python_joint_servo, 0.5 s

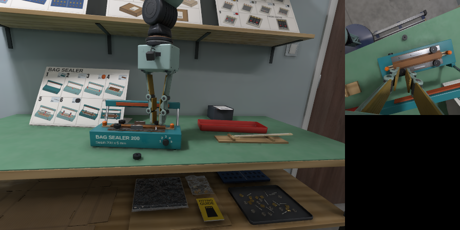R joints 44 30 115 0 35 -105, 513 -470 95, 0 0 -100, 87 -50 0, 22. Torso joints 25. Base. Camera 540 101 237, -14 -96 -23, -99 13 4
arm.servo_j([0.774, 0.529, 1.999, 0.008, 0.614, -1.826])
arm.gripper.move(0.022)
torso.move(0.025)
base.move(0.000, 0.000, 0.000)

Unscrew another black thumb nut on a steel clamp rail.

arm.gripper.move(0.037)
